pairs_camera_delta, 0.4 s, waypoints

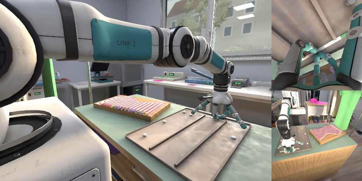R 416 145 681, 4 97 22, 76 -18 62, 8, tips 0 -11 134, 113 -36 129, 7 10 134, -7 10 134, -113 -37 129. Base. Camera 299, -2 -98 -21

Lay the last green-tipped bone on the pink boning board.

position x=-1 y=+2 z=+0 rotation rx=-0.6 ry=-0.1 rz=+0.6 grip=-4 thumb thumb_x=+0 thumb_y=+2 thumb_z=-2 index index_x=-5 index_y=+1 index_z=+4 middle middle_x=-1 middle_y=-2 middle_z=-2 ring ring_x=+1 ring_y=-2 ring_z=-2 little little_x=+3 little_y=+1 little_z=+3 | base forward=+0 left=+0 turn_left=+0.0
